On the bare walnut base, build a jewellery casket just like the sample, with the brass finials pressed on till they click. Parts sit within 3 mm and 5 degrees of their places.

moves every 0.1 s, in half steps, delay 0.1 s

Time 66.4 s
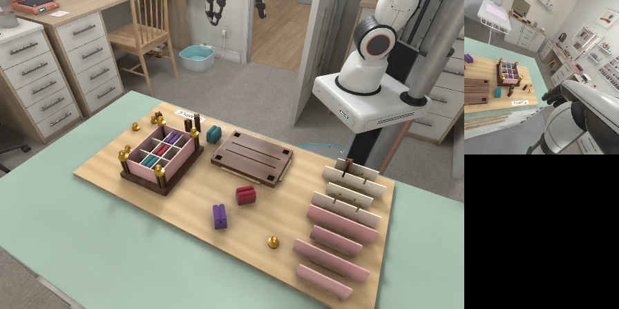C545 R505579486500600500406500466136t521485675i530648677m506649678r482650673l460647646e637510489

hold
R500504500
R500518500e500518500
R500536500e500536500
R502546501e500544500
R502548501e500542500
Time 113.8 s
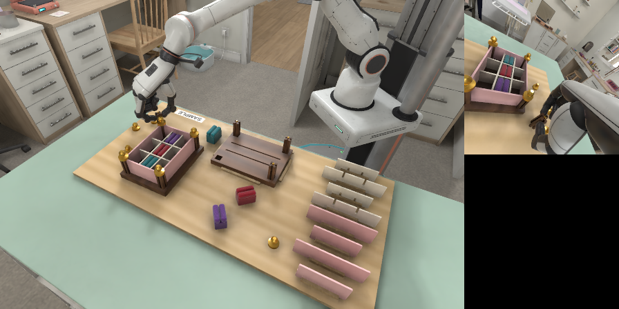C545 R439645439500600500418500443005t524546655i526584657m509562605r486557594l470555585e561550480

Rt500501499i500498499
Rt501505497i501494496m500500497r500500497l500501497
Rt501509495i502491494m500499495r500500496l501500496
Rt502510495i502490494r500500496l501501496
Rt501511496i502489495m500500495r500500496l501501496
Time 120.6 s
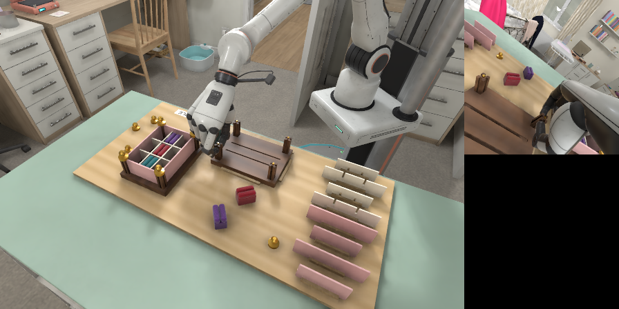C545 R490644399497600497451496413003t524548654i526582657m510564589r485561579l470558577e586535473

hold
Rt500505498i501494497l500499501
Rt500500499i500499500l500500501
Rt500499500i500501500l500501500
Rt500498500i500502500l501501500
Rt500498500i500502500
Rt500497500i499503500
Rt500493500i499509499m500498506r500498505l501499502
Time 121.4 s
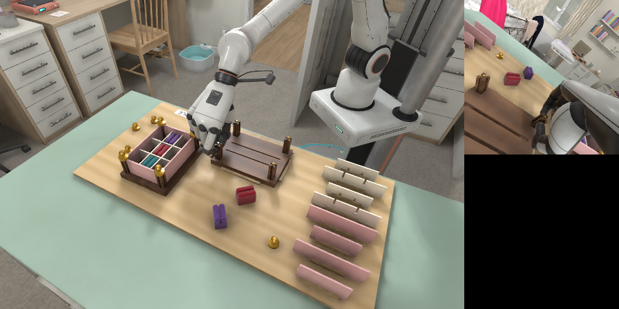C545 R490644400498600497451496413008t524545654i525585657m510564589r485561579l469558577e586535473

Rt500495500m500499508l500500502
Ri499505500m499499508r500497510l500500502
Rm499500509l500500502
Rm499499507r500500505l501500502
Rm500499505r500500503l501500502
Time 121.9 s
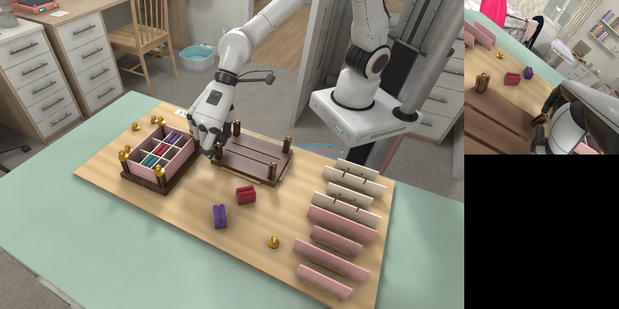C545 R490644400498600497451496413016t524540654i524593657m509562602r486558590l469557581e586535473

Rm500500503r500500503l501500502
Rr500500503l500499502
Rr500500502l500499501
Rr500499502l501499501
Rl501499501
R502490501r500500501
R502476501
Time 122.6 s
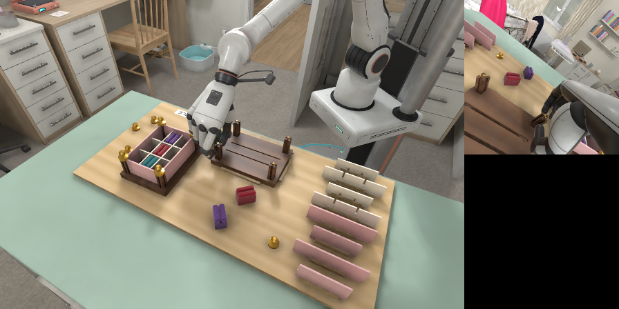C545 R490644400498600497451496413016t524540654i524593657m509562605r486557594l470556584e586534473

R501462503
R501454503
R502454501
R502460501
R502472501
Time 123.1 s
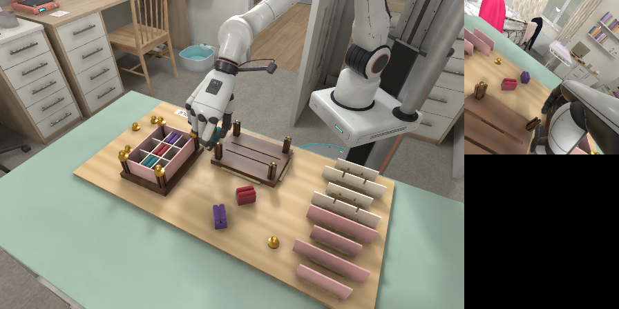C545 R490634399497600497451496413016t524540654i524593657m509562605r486557594l469556584e590533475

R501486503
hold
hold
hold
Rt501500502i500502503m500500502
Rt501491511i498513513m499501516
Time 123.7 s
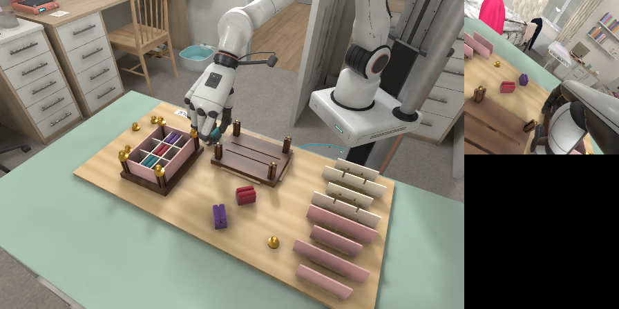C545 R490632400498600497451496413016t524540655i524593658m509562605r486557594l469556584e590532475

Rt500475522i500532521m498513545
Rt500456520i504545517m498553566
Rt500457510i510538506m499582554
Rt497469499i505520499m500572526
Rt497486497i506508498m503535503
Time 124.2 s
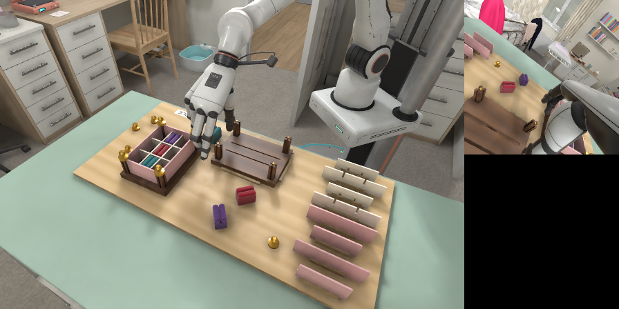C545 R490632399498600497451496413130t524490677i530645678m507636679r486557594l469556584e590532475

Rm502513499
Rm502505500
hold
Rt500506501i500496501m500497500
R506492501t500512502i500490501m500491500
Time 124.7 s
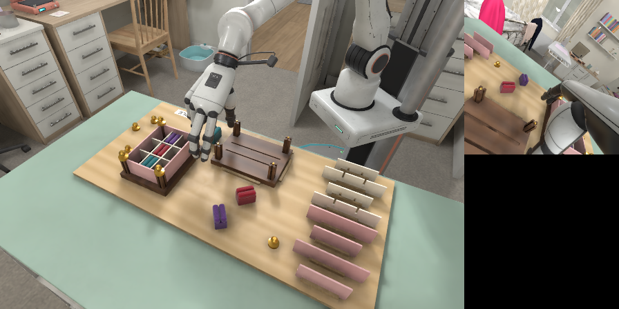C545 R490632400497600497451496413136t521486675i533647677m509649678r486557594l469556584e590532475

R510484499t500516501i500486501m500488500
R520480498t500513500i500488500m500488500
R528482495t500510500i500490500m500488500
R536484493t500511500i500490500m500488500
R542486492t500514500i500489500m500488500
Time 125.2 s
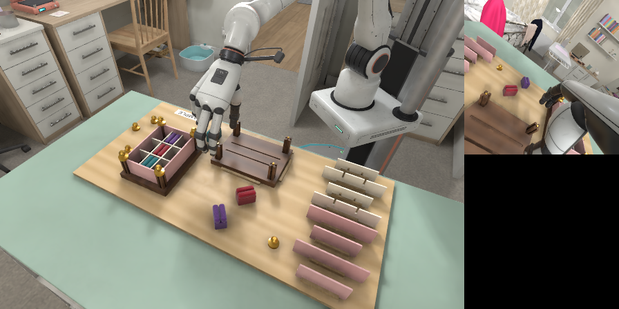C545 R495628398497600497451496413101t522506677i533628678m509629678r486557594l469556584e595530477

R552488491501498498500t500512500i500490500m500488500
R557490489t500510500i500489500m500488500
R561492487t500509500i500489500m500488500
R561492487501500498500t500509500i500489500m500488500
R561492487t500509500i500488500m500488500
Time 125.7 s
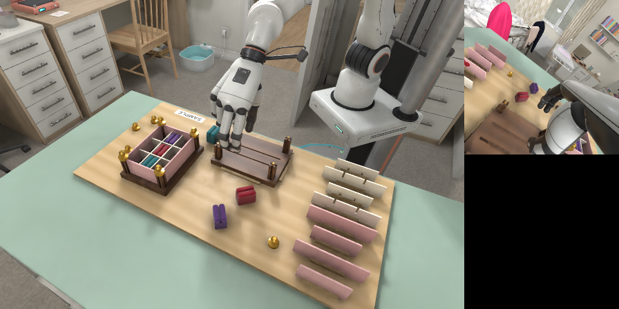C545 R510626394498600498451497413066t522523677i533610678m509610678r486557594l469556584e605527480

R561494487t500509500i500487500m500488500
R563496488t500509500i500487500m500488500
R563498488t500510500i500487500m500488500
R560498488501500498500t500510500i500487500m500488500
R560498488t500511500i500492500m500488500
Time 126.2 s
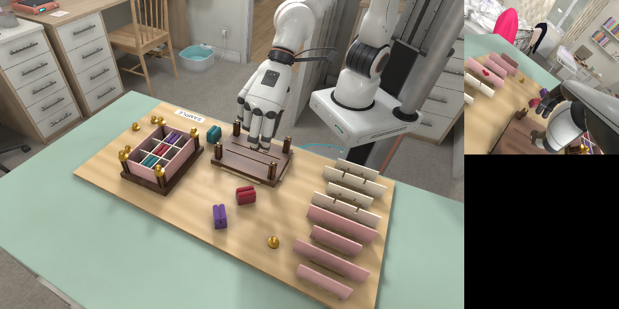C545 R527625390498600498451498413032t522537677i533590679m509591678r486557594l469556584e614526485

R561500487t500511500i500493500m500495500
R561500487501498498500t500503500i500498500
R563500488t500505498i500494498m500497498r500500498l501500499
R563502488t500503500i500499500m500498500r500500499l501500500
R561502487t500506499i500497499m500498499
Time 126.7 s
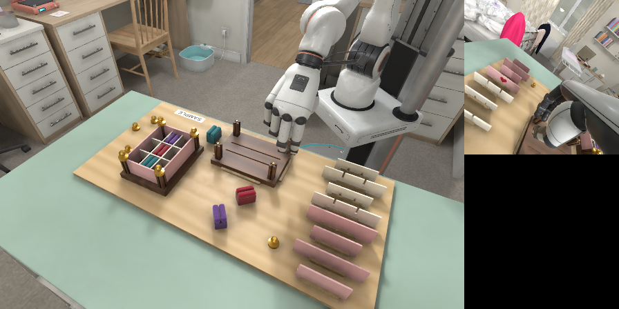C545 R545626386498600499452498412013t522548676i533582678m509583677r486557593l470556584e620525490

R561504487t501511498i499495499m500496499r500501496l500500497
R561504487t499501500i500501500m500500501r500500501l500500501
R562506489t500503499i500499500m500499500r500500499l500499500
R560506488502500497500t499495502i501504501m500502501r500500503l500500502
R558506487r500500501
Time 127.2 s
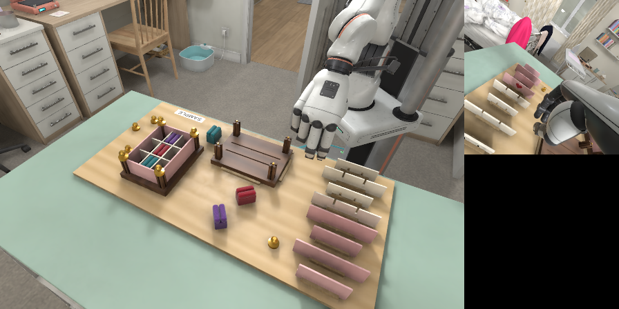C545 R560627382499600500452499412007t522553675i533581678m509582677r486557593l470555584e624525494

R558508487
R558510487t500499500
R553512489
R547512490
R543512493
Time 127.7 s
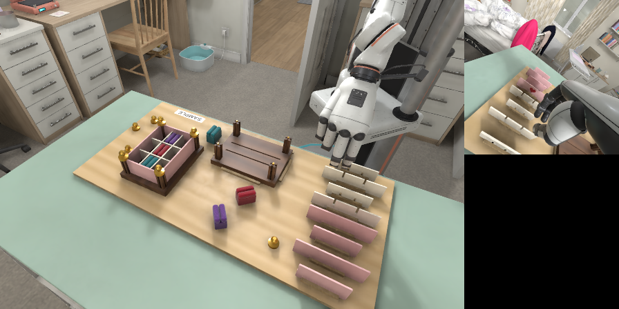C545 R574630378499600500452500413011t521550677i534583678m509583678r486557594l469556584e624525497

R539512492
R534514494
R528516495
R521516496
R515514497
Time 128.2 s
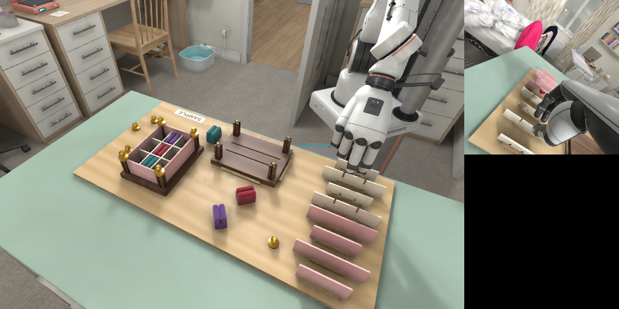C545 R582634376499600500452500412011t521550677i534583678m509583678r486557594l469556584e623525496

R510512499
R506512501
hold
hold
hold
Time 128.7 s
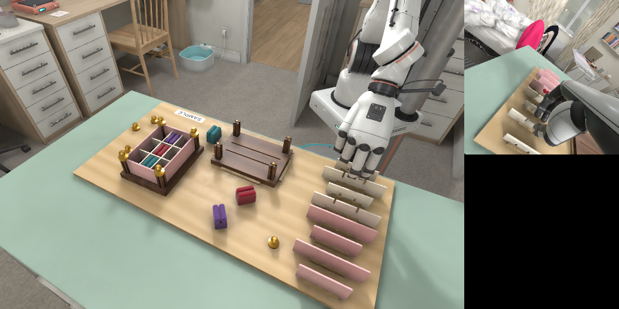C545 R584637376500600500452500412011t521550677i534583678m509583678r486557594l469556584e623525495

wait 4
R498500503
hold
hold
hold
R499510502
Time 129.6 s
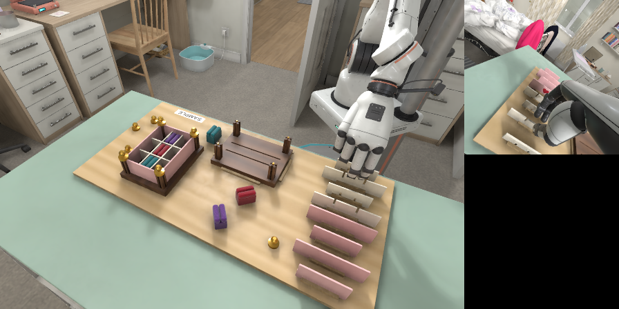C545 R584637376500600500452500412011t521550677i534583678m509583678r486557594l469556584e623525495

R497524501
R497530501
R499528502
R499522502
R500516504
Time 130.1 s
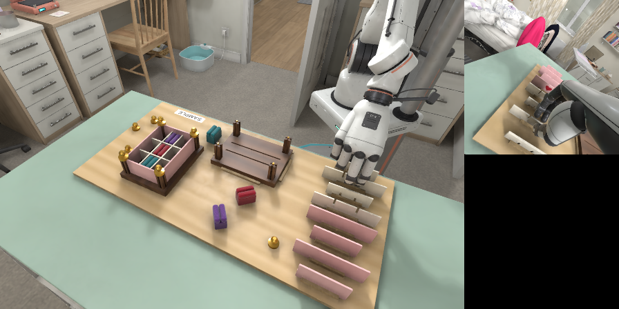C545 R584644376500600500452500412011t521550677i534583678m509583678r486557594l469556584e621525491

R500508504
R499502502
hold
hold
Rt500503500i500497500m500498500
Rt500505500i500495500m500495500
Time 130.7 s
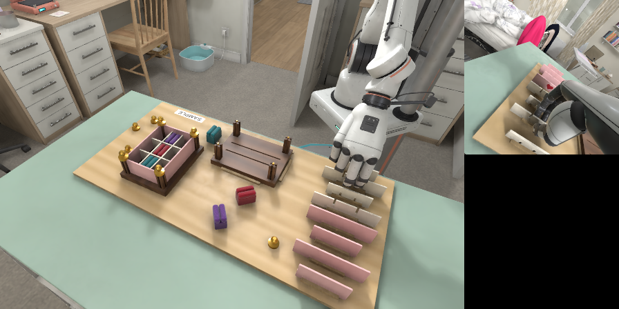C545 R583646376500600500452500412011t521550677i534583678m509583678r486557594l469556584e621525490

Ri500495500
Rt500505500i500495500m500495500
Rt500504500i500495500m500495500
Rt500500499i500499500m500499500
Rt501506498i499497499m500498499r500500499l501500499
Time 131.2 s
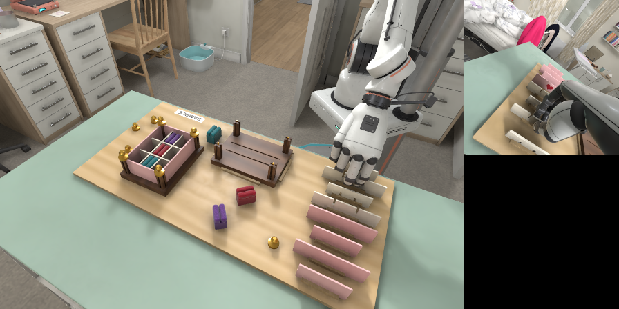C545 R583645376500600500452500412001t521554677i534577679m509577679r486557594l469556584e621525490

Rt501512496i498496498m500496497r500500496l501501496
Rt502516495i498493497m500494497
Rm499494497r500500496l501501496
Ri499492497m499493497r500500496l501501497
Rr500500496l501501497
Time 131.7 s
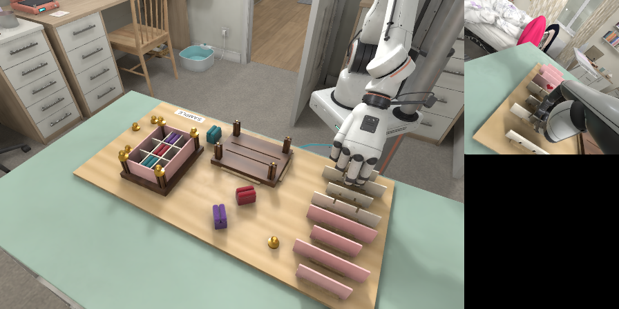C545 R583646376500600500452500412000t521556676i533577678m509577678r486557589l470557580e621525490

Rr500501496l500501497
R501494503t501514495r500501496l500500497
R498480503r500501496l500501497
R493466505
R474460513501498498500r499501497l500501497
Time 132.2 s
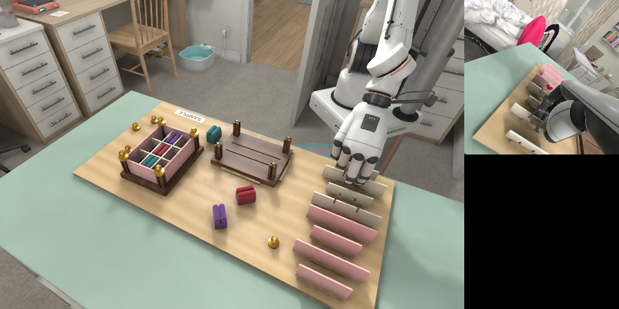C545 R583643376500600500452500412000t521556676i534576678m509577678r486558583l470558575e622525492

R453462521504498498500
R429468531506500497500
R415476536507500495500r500502499
R409482538507500495500
R408486539508500498500
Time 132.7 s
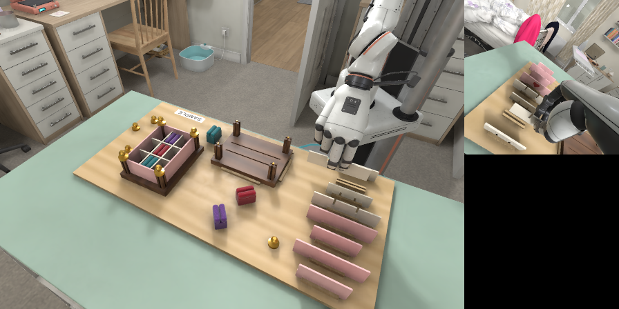C545 R567635383503600504452505412000t521556676i534576678m509577678r486559580l469559573e623525493

R410492540508498498500
R408494539508498498500
R407498541508500498500
R407500541507500500500
R410502540507500500500
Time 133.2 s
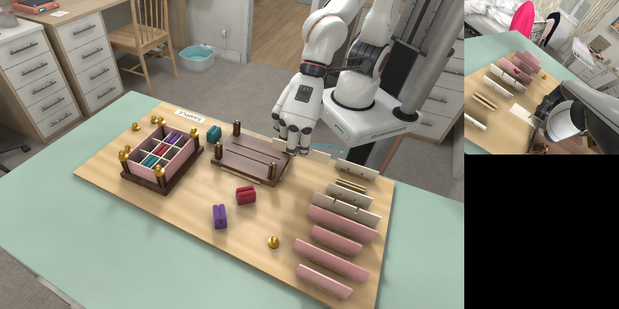C545 R542633394507599510454513412000t521556676i534576678m509577678r486560580l469559572e615526485

R416504537508500498500
R423508534507500500500
R435512529507500500500
R449514524
R459518518504500500500
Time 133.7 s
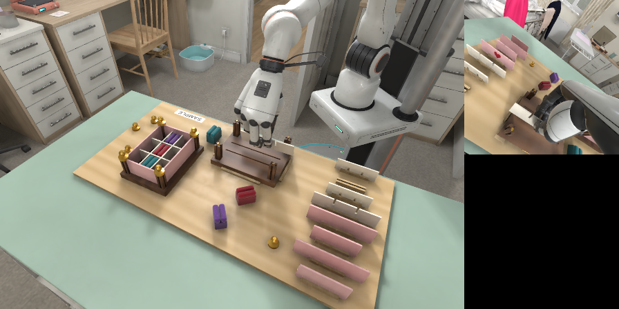C545 R522635403510598516454519413000t521556676i534576678m509577678r486560580l469559572e604528479

R477518512
R490518506
R498510503
hold
hold
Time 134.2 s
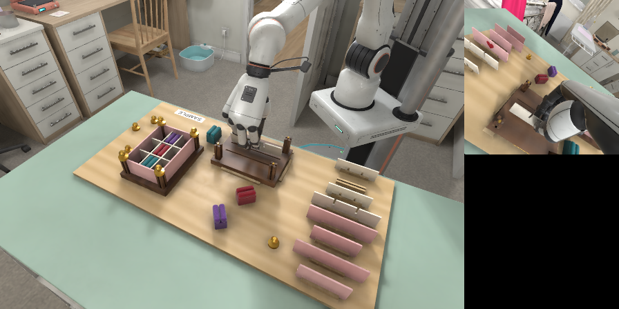C545 R517640406510598518454521413000t521556676i534576678m509577678r486560580l469559572e601529477

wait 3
R503498502
hold
R502498501
hold
hold
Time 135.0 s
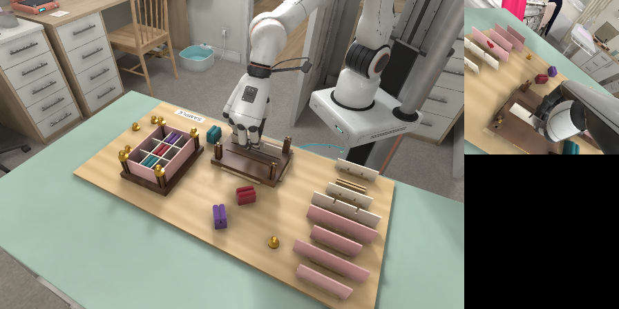C545 R517640405510598518454520413000t521556676i534576678m509577678r486561580l469558573e601529477

Rm499492496r499501499l501499502
hold
Rl501499503
hold
Rl501500503
hold
Rl502500503
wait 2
R501500503498500503500
R502502504495500504500
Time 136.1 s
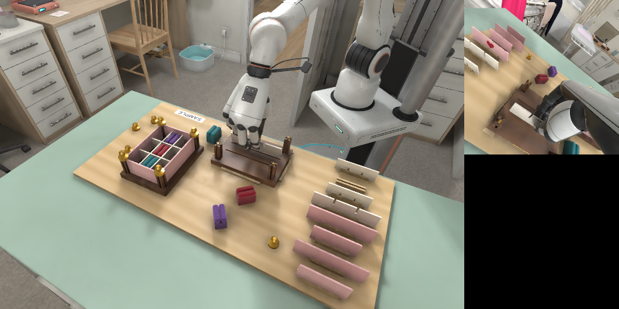C545 R517640405510598518454520413000t521556676i534576678m508577678r485561580l470558577e601529478

R501504503
R502504501
R500504500
R500502500
R498502499
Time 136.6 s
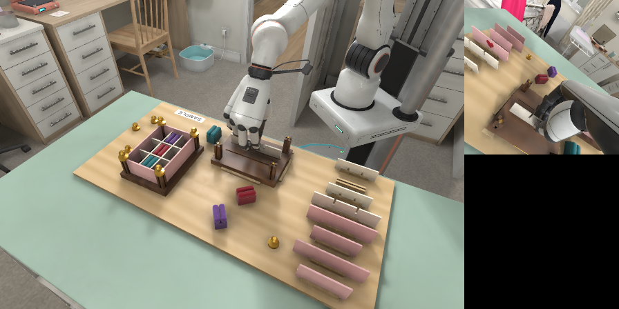C545 R517641405508598516454518413000t521556676i534576678m508577678r485561580l470558577e601529478

R498500499
R500500500497500501500
R501498503495500501500
R502498508491500504500
R505498512486500508500
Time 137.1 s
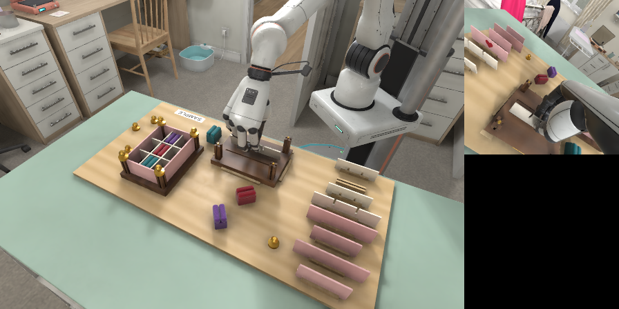C545 R517642405507599513454515413000t521556676i534576678m508577678r485561580l470558577e602528478

R507500516480500511500
R510502519474500513500
R505502515482500508500
R502500508494502503500
hold
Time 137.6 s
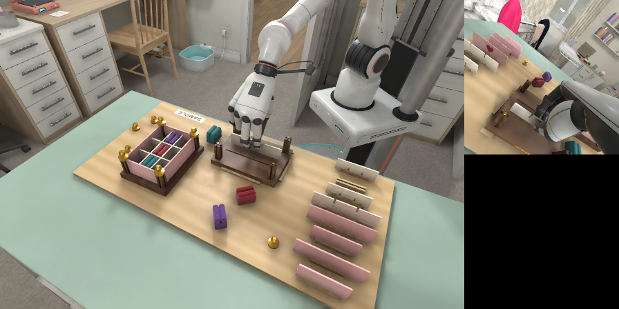C545 R518642407498600497453497412000t521556676i534576678m508577678r485561580l470558577e608526483

R502498501500500500500
hold
hold
Rt501508498i499495499m500495498l500499501
Rt500501500i500499500m500499500l500500501
Rt500499500i500501500m500501500l500501500
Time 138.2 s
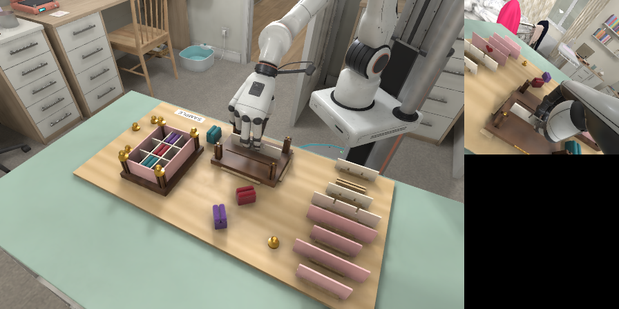C545 R518642407498600497453497412000t521555677i534576679m508577678r485561580l469557578e608526483

Rt500499500i500502500m500502500l501501500
Rt500499499i500502499m500502499
Rt500498500i500503500m500503500
Rt500496500i500504500m500503500
Rt500497500i500504500m500503500r500499502l501499501
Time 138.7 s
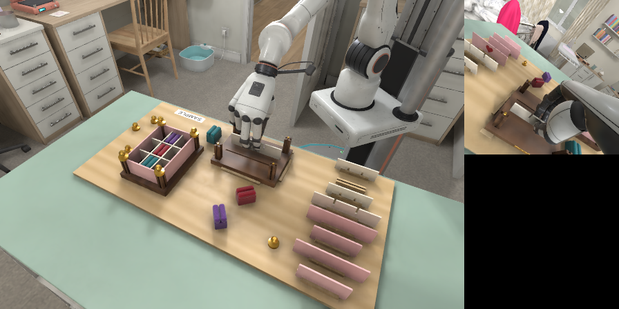C545 R518642407498600497453497412007t521552676i534580678m508581678r485561580l469558578e608526483

Rm500502500r500500505l501498504
Rr500499506l501498504
Rt500499500i499501500r501495507l501498504
Rr501496506l501500502
Rr500499506l501500502
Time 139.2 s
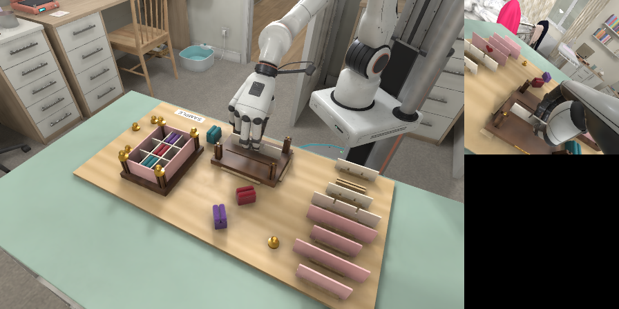C545 R518642407498600497453497412011t521550676i534583678m508582678r486556588l469555583e608526483

Rr500501505
Rr500500503l500500501
R501492503r500500502l500500501
R501476503
R506460494
